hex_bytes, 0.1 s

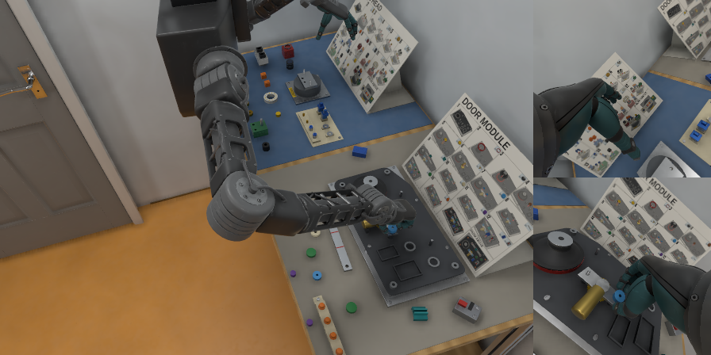R 264 1007 639, 1 100 1, 90 -1 43, 29, tips 15 25 124, 24 68 126, 6 69 125, -10 40 66. L 172 843 1312, 0 100 -1, -100 0 9, 96, tips 15 12 123, 21 -106 124, 4 -106 125, -13 -107 122. Base. Camera 1097, -6 77 64, 100 8 0

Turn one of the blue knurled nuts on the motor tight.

8038047FB813808706B2F800800800800800800800800800800800800800800800800800800000800800800800800800800800800800800800800800800
